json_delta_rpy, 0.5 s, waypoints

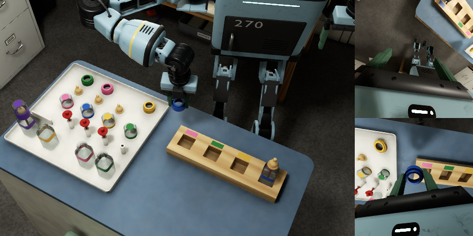R 343 -257 947, 0 -1 -100, 1 100 -1, 45. L 273 207 1197, 0 0 -100, 0 -100 0, 110. Base. Camera 1187 -163 2019, -59 -7 -81, -12 99 0

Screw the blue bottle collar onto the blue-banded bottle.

{"right": {"position": {"x": 95.2, "y": 167.7, "z": 32.1}, "rotation": {"roll": 0.2, "pitch": -0.1, "yaw": 25.1}, "grip": 0.34}, "left": {"position": {"x": -0.3, "y": -0.2, "z": -0.2}, "rotation": {"roll": -0.1, "pitch": 0.0, "yaw": 0.0}}}
